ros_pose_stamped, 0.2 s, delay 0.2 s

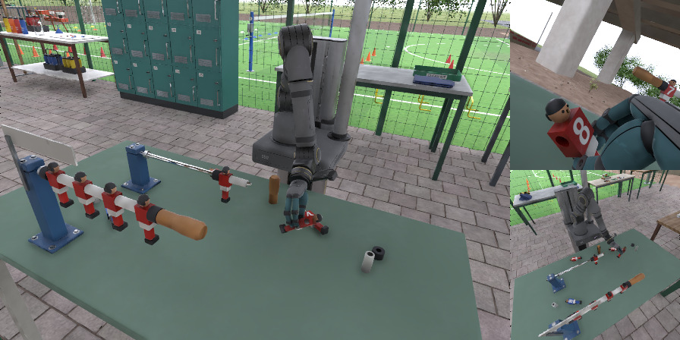R 482 199 72, 50 30 -81, 87 -16 47, 18, tips 13 23 104, 17 54 105, 3 52 105. Base. Camera 1080 378 560, -78 -40 -48, -47 88 3
pose: {position: {x: 0.4818, y: 0.1994, z: 0.0722}, orientation: {x: 0.702, y: 0.643, z: 0.300, w: 0.062}}
gripper: {position: 0.0178}
thumb: {thumb_x: 0.0128, thumb_y: 0.0228, thumb_z: 0.1045}
index: {index_x: 0.0172, index_y: 0.0541, index_z: 0.1052}
middle: {middle_x: 0.0030, middle_y: 0.0524, middle_z: 0.1052}
base: {forward: 0.0000, left: 0.0000, turn_left: 0.000}

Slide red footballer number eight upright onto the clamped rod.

pose: {position: {x: 0.4672, y: 0.1778, z: 0.0879}, orientation: {x: 0.831, y: 0.446, z: 0.329, w: 0.037}}
gripper: {position: 0.0027}
thumb: {thumb_x: 0.0138, thumb_y: 0.0363, thumb_z: 0.1005}
index: {index_x: 0.0168, index_y: 0.0448, index_z: 0.1021}
middle: {middle_x: 0.0036, middle_y: 0.0496, middle_z: 0.1038}
